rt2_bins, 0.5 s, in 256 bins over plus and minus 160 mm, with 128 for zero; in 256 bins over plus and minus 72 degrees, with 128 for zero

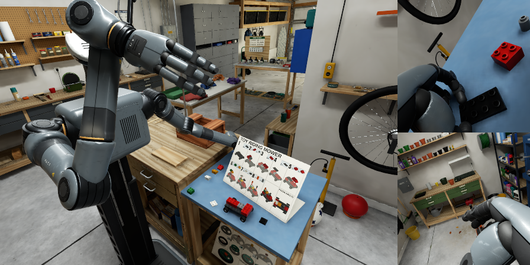R 537 12 1608, 33 75 -57, 91 -41 -1, 96, tips 17 -13 122, 29 106 123, 6 107 125, -18 107 121. L 241 776 821, -1 0 -100, -61 -79 1, 14, tips 17 -25 108, 26 -66 109, 6 -44 70, -13 -41 63. Base. Camera 832 -306 1687, -61 65 -46, 75 66 -7

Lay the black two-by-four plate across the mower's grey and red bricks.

0 128 128 128 128 128 128 0 128 128 128 128 128 128 128 128 128 128 128 128 93 109 174 127 128 130 255 128 127 128 128 129 127 128 128 128 128 128 128 128 128 128
